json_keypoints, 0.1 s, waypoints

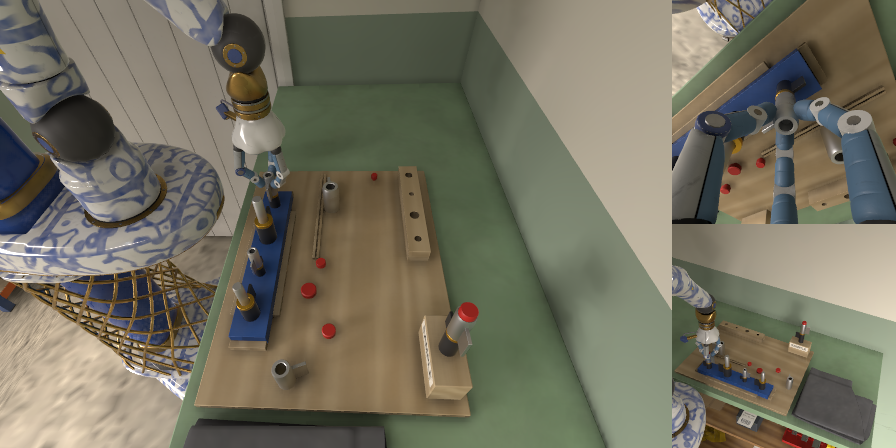R 360 20 962, -3 1 -100, 91 41 -2, 17, tips 0 -16 146, 17 9 146, -12 8 146. Base. Camera 532 -466 1402, -6 64 -76, 100 4 -4
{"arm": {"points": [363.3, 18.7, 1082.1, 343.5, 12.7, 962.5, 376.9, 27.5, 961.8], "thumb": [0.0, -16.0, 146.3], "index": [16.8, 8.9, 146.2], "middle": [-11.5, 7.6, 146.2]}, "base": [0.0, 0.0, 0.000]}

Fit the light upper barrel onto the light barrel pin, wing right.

{"arm": {"points": [363.3, 18.6, 1081.2, 350.2, 15.5, 961.4, 370.2, 24.3, 961.0], "thumb": [0.5, -8.5, 143.3], "index": [6.8, 2.9, 141.2], "middle": [-3.5, 3.1, 141.7]}, "base": [-0.6, -0.5, 0.001]}
